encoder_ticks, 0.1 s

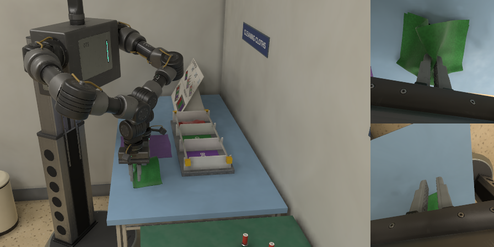R joints 85 36 -112 110 -68 -12 47, 450 -251 908, 0 0 -100, -90 -45 0, 16. L joints 78 -14 -111 84 -70 -11 36, 392 -84 875, 1 -2 -100, 46 -89 2, 8. Torso joints 837. Base. Camera 1083 -1252 1662, -36 84 -41, 92 40 1
3016,2454,777,3305,1272,1910,2580,16,2937,1887,790,3009,1246,1927,2462,8,837,0,0,2048

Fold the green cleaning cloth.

3017,2452,777,3306,1271,1911,2582,16,2995,1952,836,3172,1241,1890,2550,5,836,0,0,2048
